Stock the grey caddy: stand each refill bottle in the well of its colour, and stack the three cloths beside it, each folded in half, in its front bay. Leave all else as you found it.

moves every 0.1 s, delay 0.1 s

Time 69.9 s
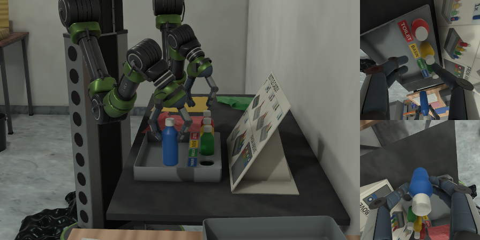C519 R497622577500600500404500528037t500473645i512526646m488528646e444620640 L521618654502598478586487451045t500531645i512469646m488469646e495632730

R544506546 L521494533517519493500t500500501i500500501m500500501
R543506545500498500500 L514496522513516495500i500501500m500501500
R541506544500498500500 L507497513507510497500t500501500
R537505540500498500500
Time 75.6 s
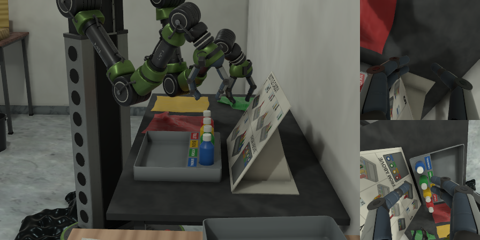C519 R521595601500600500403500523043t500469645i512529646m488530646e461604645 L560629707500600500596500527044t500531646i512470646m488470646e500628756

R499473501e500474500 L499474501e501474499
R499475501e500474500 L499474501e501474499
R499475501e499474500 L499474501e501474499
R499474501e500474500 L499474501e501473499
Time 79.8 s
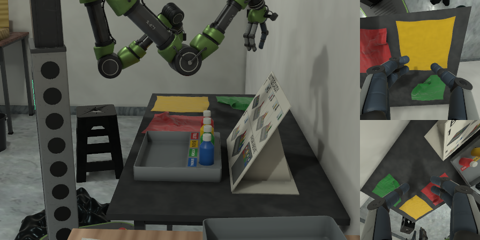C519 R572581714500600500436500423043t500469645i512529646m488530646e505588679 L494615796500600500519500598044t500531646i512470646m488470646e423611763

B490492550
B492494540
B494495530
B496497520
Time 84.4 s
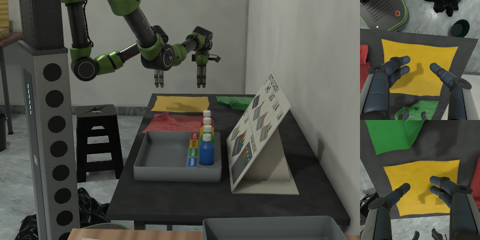C519 R528642798500600500492500400035t500473645i512526646m488526646e480591708 L480642802500600500507500600035t500527646i512474646m488474646e401612756

R503533493499501499500t500505499 L500533495t500495498i500504499m500504499
R503536493t500502500 L500536496499501500500t500499500i500502500m500502500
R503535494t500506498i500496499m500495499 L499535496499501500500t500494498i500503499m500504499
R502530496t500499500i500501500m500500501 L499530498t500501501i500500501m500500501
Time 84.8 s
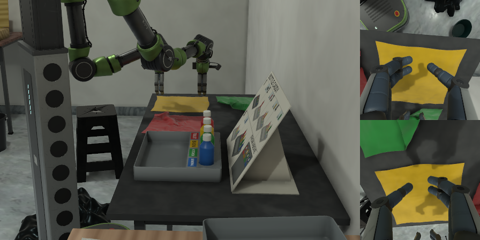C519 R529652797500600499492499400029t500477645i512524646m488523646e480592707 L480652801499600499508501600029t500523645i512477646m488477646e398612756

R501525497t500498501i500500501 L499525498t500496499i500503500m500503500
R500515498i500501501m500502501 L499515499t500503501i500499501m500499501
L500507499
R499501499
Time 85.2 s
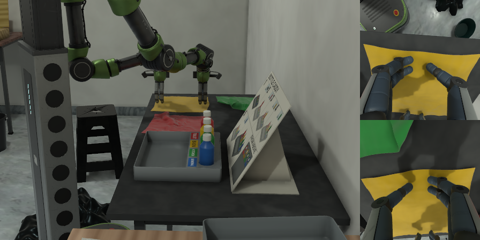C519 R529660796500600499492499400030t500476646i512523647m488523647e481592707 L480660800499600499509501600028t500523645i512478646m488478647e397612755

hold
hold
hold
R500501499 L499501499
R500503499 L499503499
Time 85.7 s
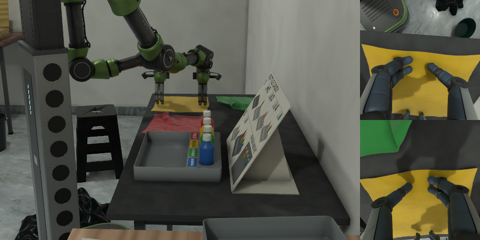C519 R529660796500600499492499400030t500476646i512523647m488523647e481592707 L480660800499600499509501600030t500524645i512477647m488478647e397612755

R500506499 L499506499
R499507499 L499507499
R499508499 L500507499
R499509498 L500508499
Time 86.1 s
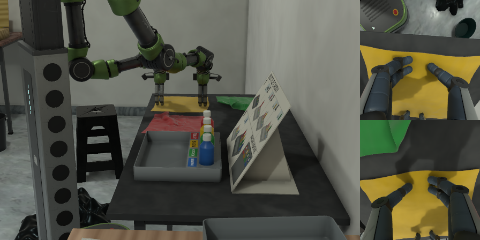C519 R529662796501600499492499400031t500476646i512524647m488524647e481591708 L480662800500600499509501600030t500524645i512477646m488478647e397612755

Ri500499500m500499500 L500508499
Lm500499500
Rm500499500 Lt500500501
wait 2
Rt500505500i500495500m500495500 Lt500496500i500504500m500504500
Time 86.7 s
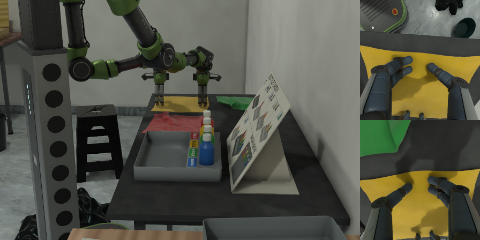C519 R529661796501600499491499400030t500477646i512524647m488524647e481591708 L480662800500600500509500600030t500524645i512478646m488478647e398612755

hold
Ri500499500 Lt500501500
Rt500502500m500499500 Li500504500m500505500
Rt500510497i500492498m500492498 Li500499500
Rt500518493i500486496m500486496 Lt500501500i500499500m500501500
Rt500522490i500482494m500482494 Lt500493498i500505499m500506498
Rt500515493m500484495 Lt500485495i500511497m500512496
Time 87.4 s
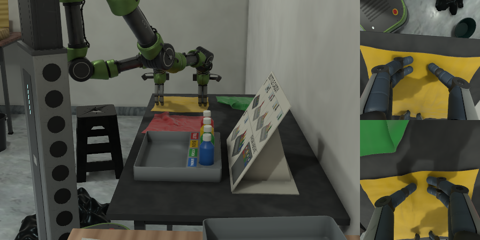C519 R529662795500600498492498400003t500495639i512512643m488518644e481591708 L480662800500600499509501600028t500524644i512478646m488480646e398612755

R500506502t500508497i500488497m500485496 Lt500478492i500516495m500516494
Rm500486497 Lt500483494m500513496
Rt500503500i500495499 Lt500490497i500516497m500508498
Rt500504499i500494499m500489498 Li500514497m500505499
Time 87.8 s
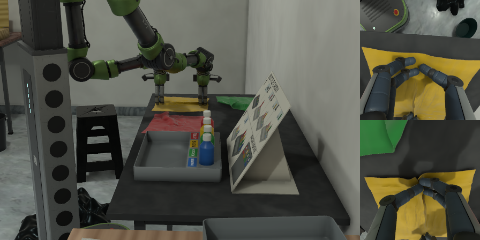C519 R529663795500600498492498400000t500498638i512508642m488511643e482591708 L480663800499600498509502600000t500505638i512485643m488494641e398612755

Rt500505499 Lt500509507i500492503m500495505
Ri500493498m500489497 Lt500509508m500495505
Rt500506498 Lt500507506m500497504
Ri500492497m500488496 Lt500503504i500492503m500499503
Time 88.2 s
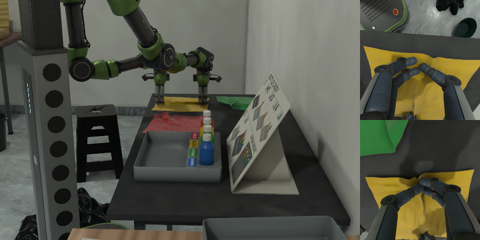C519 R529662795500600499492499400000t500499639i512507643m488511644e482591708 L480662800500600499509501600002t500507643i512483644m488493644e398612755

Lt500501503m500500502
R500500501500500500500t500506497m500487496 L500501501t500500502m500501502
Lt500499502m500502502
Ri500492497 Lt500498501m500503501
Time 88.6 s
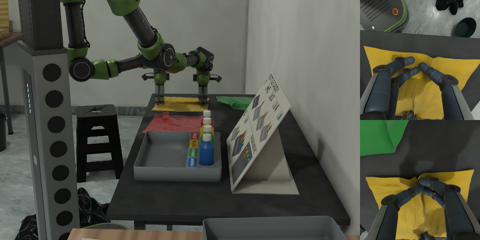C519 R529662795500600498492498400000t500499639i512507643m488510644e482591708 L480662800499600499509501600002t500505645i512480646m488493646e398612755

R500501500t500507497i500492497 Lt500497501m500499500
Rm500488496 Lt500499500i500501500m500502499
Ri500492497 Lt500492495i500508498m500509496
Rt500508496m500487495 Lt500485491i500514496m500515494
Ri500491497 Lt500482489i500516495m500518492
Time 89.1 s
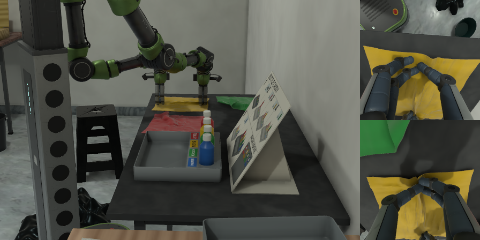C519 R529662795500600498492498400000t500498640i512506643m488510645e481591708 L480662800499600499509501600000t500497641i512487644m488494646e398612755

Lt500486492
Rt500509496m500487495
Ri500491496 Lm500517493
hold
Rm500486495
R500500500t500510495 L500500500500500500500
Ri500490496
Rm500486494 Lt500489493i500507497m500516492
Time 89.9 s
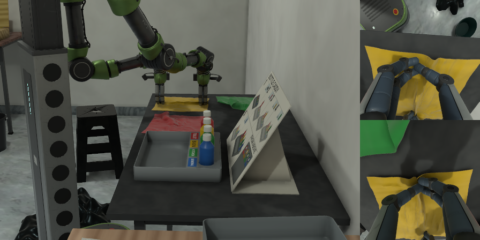C519 R529662796500600498492498400000t500498641i512505644m488509645e481591708 L480662800500600498509502600000t500496641i512490643m488496646e398612755

Lm500516492
hold
L499497499t500491495i500505498m500513493
L499492499t500506501i500496501m500500498
L499487499t500524504i500486503m500482501
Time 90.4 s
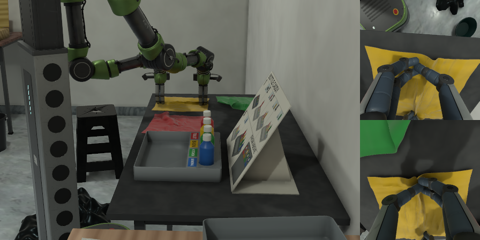C519 R530662796500600498492498400000t500498641i512505644m488509645e481591708 L480660800500600499509502600000t500499641i512488644m488495645e398612755

L500483499t500533504i500482503m500476501
L500484499t500527503m500478501
Lt500515501
hold
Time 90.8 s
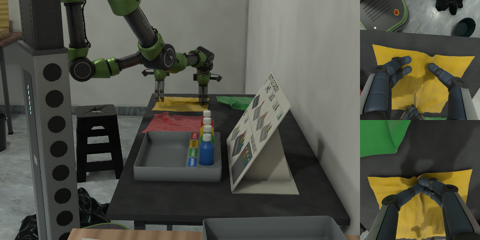C519 R530662796500600498492498400000t500498641i512505644m488509645e481591708 L480656800500600499509501600039t500528645i512472646m488473646e398612755

hold
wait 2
L500501502
L500505506
L500511509499500500500
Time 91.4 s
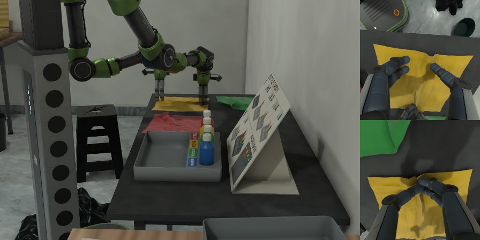C519 R530662796500600498492498400000t500498641i512505644m488509645e481591708 L480656801500600499509502600042t500530645i512472647m488471646e398612756

L499516507
L499516503
hold
L500505499
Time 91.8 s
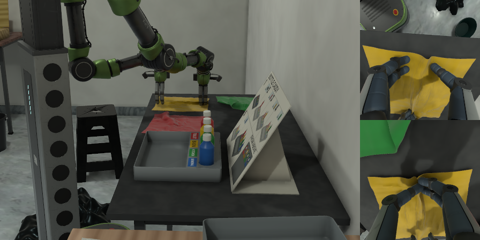C519 R530662796500600498492498400000t500498641i512505644m488509645e481591707 L480661803499600498509503600042t500530645i512472647m488471646e399612756

L500501499
hold
Rm500486494
hold
L500503499
L500504499
L500505499
hold
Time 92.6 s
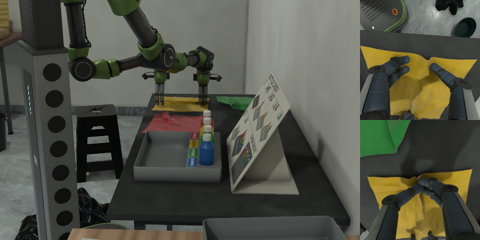C519 R529662796500600498492498400000t500498641i512505644m488509645e481591708 L480662803500600499509501600041t500530645i512471647m488471646e399612756

L500505499
L500506498t500501501
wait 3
L500505499500500500500
L500505498501500500500
L500506498
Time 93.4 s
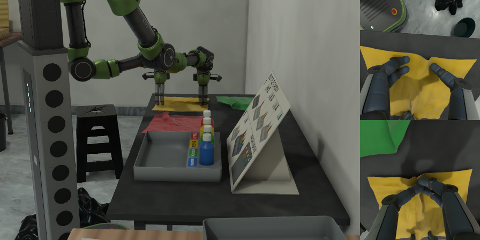C519 R530662796500600498492498400000t500498641i512505644m488509645e481591708 L480662803500600500509500600041t500530645i512471646m488471646e398612756

Lm500500501
Lt500501501i500499501
hold
Lt500501501
L500506499
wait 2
Lt500495500i500504500m500505500
Li500505500
Lt500494500
Lt500499500i500505500m500501500
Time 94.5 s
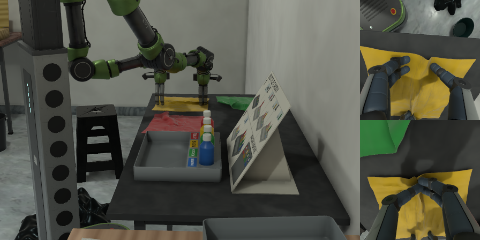C519 R529662796500600499492499400000t500498641i512505644m488509645e481591708 L480662803500600500509500600041t500530646i512472647m488472647e398612756

hold
Lt500495498i500503499m500503499
Lt500487497i500509498m500509498
Lt500479493i500515496m500515496
Lt500478492i500517495m500517495
Lt500485494i500517496m500516496
Lt500492498i500516497m500510498
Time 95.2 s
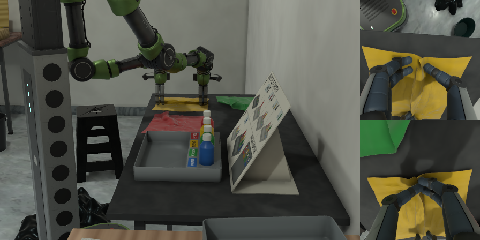C519 R530662795500600499492499400000t500498641i512505644m488509645e481591708 L481662802499600499509501600011t500510639i512479644m488485643e398612756

Lt500495499i500515497m500508499
Lt500495500i500513497m500506499
Lt500495500i500512498m500506499
Lt500494499m500507498
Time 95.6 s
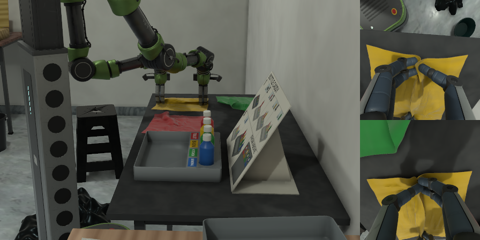C519 R530662796500600498492499400000t500498641i512505644m488509645e481591708 L481663802499600499509501600000t500505639i512488643m488491643e398612756

Lt500493498i500511497m500508498
R499497499 L499499501t500492497i500512496m500509497
R499490500 L499491501m500510497
R499481500 L499482500t500492496i500511496
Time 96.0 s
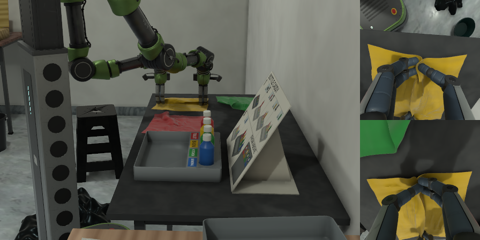C519 R529661796500600498492498400000t500498641i512505644m488509645e481591707 L481662803499600500509500600000t500505640i512491643m488491644e398612756

R499472499m500486494 L499472499t500491496i500510497m500511496
R499465498i500491496 L499464498500500499500
R499459498500499500500t500511494 L499458498t500490495i500511496
R499452499500498501500 L500451499t500489495m500511496
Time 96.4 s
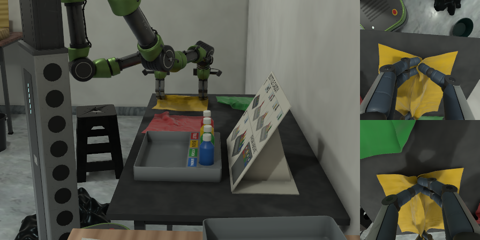C519 R529652796500600499492499400000t500498641i512504644m488508645e480592706 L480653803500600500509500600000t500505641i512492644m488492644e399612756

R500444499501497501500 L500443499501500500500
R500440494 L501440496501502500500m500511495
R501442482501501500500 L503442488501504500500
R502452466500505500500 L506453478500508500500t500488494i500512495
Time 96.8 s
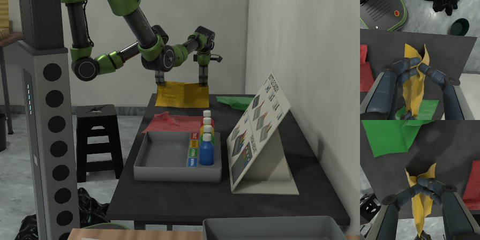C519 R529634795500600500494500400000t500498641i512504644m488508645e481592706 L481635802501600500510499600000t500505641i512492644m488492645e404612758

R503469450500510500500 L508469468500511501500
R505484439500513500500 L511484462500514501500
R505494434500515500500 L512493458500515501500
R505497433500515500500 L513497457500515500500
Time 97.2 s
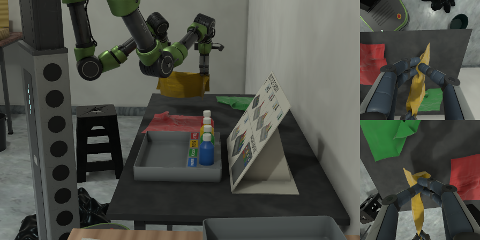C519 R531624776500600501481501402000t500498641i512503644m488508645e478600695 L484624790500600501525499597000t500505641i512492645m488492645e406612757

R505498433499515500500 L513498457500515500500
R504498432499516500500 L514498457500516500500
R504498432499516500500 L514498457499516500500
R503498432499516501500 L515498456499516500500
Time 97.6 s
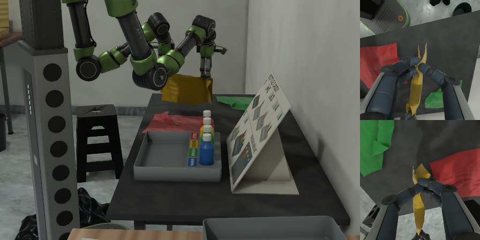C519 R532623757500600501466501406000t500498641i512503644m488508645e471606681 L488624778500600501539499592000t500505641i512492645m488492645e407612756

R503498433499516501500 L515498456499516500500
R502498433499516500500 L516498455500516499500
R501498433499516500500 L517498455500516499500
R500498434499516500500m500486494 L517498455500516500500
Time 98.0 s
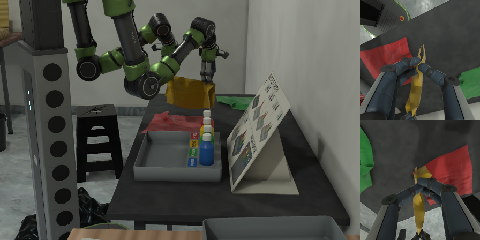C519 R532623734500600500449500414000t500498641i512503644m488508645e464610670 L493623763500600501556499583000t500505641i512492645m488492645e409612754

R500498436499515500500 L516498457499515500500
R500498443499514500500 L514498461499514500500m500511495
R500498454499511500500 L511498469499511500500
R500498469500507500500 L507499479500508500500
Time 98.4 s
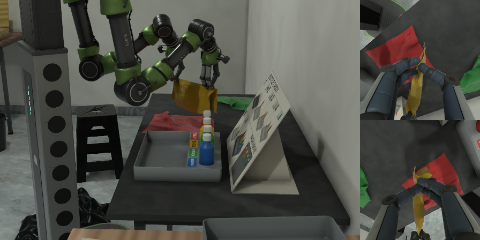C519 R532622713500600500435500424000t500498641i512503644m488508645e457612662 L498623749500600501569499572000t500505641i512492645m488492645e413611751

R500499484500504500500
L501499496
hold
hold
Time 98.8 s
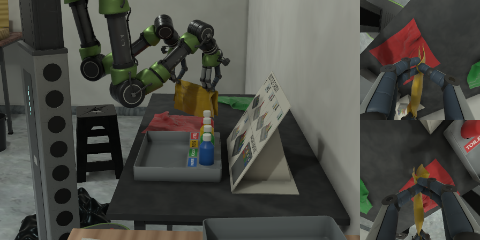C519 R532622708499600500431500427000t500498641i512503644m488508645e455612661 L500623745500600501573499568000t500505641i512492645m488492645e415611751

hold
hold
hold
R498499500 L498500501
